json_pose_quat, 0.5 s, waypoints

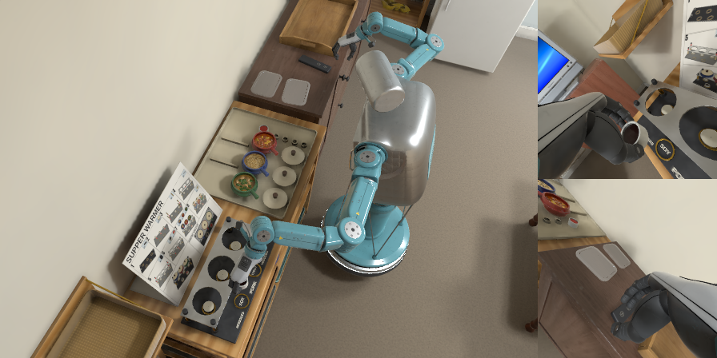R 355 -438 178, 0 0 -100, 99 16 0, 37, tips 15 21 124, 24 73 125, 7 73 125. L 396 755 191, 0 -1 -100, -18 -98 1, 37, tips 15 -19 124, 24 -71 126, 6 -71 125. Base. Camera 165 1256 1579, 17 -54 -82, -94 -33 3
{"right": {"position": [0.355, -0.438, 0.178], "rotation": [0.001, 0.646, 0.763, 0.000], "gripper": 0.037, "thumb": [0.015, 0.021, 0.124], "index": [0.024, 0.073, 0.125], "middle": [0.007, 0.073, 0.125]}, "left": {"position": [0.396, 0.755, 0.191], "rotation": [0.005, 0.996, -0.091, -0.001], "gripper": 0.037, "thumb": [0.015, -0.019, 0.124], "index": [0.024, -0.071, 0.126], "middle": [0.006, -0.071, 0.125]}, "base": [0.000, 0.000, 0.000]}

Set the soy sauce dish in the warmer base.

{"right": {"thumb": [0.015, 0.020, 0.124]}, "left": {"position": [0.395, 0.763, 0.079], "rotation": [0.000, 0.996, -0.088, -0.001], "gripper": 0.022, "thumb": [0.016, -0.033, 0.122], "index": [0.023, -0.064, 0.124], "middle": [0.007, -0.066, 0.124]}}
